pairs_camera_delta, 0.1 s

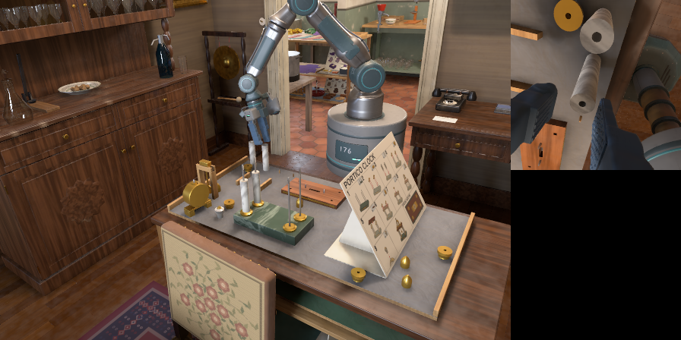R 45 -132 1673, 29 92 26, 63 -39 67, 39. Base. Camera 796, -6 -89 -45

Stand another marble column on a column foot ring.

position x=+5 y=+16 z=+4 | base forward=+0 left=+0 turn_left=+0.0
